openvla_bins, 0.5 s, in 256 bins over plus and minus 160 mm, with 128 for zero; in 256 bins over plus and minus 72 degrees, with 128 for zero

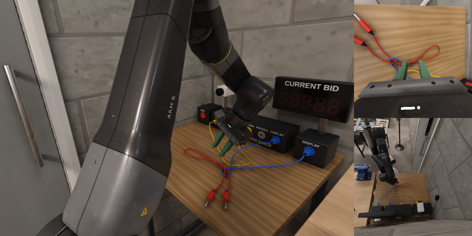R 143 104 675, -34 76 55, -46 -65 61, 30. Base. Camera 420, -5 -94 -35

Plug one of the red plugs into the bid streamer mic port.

126 161 52 60 58 106 69 128 128 128
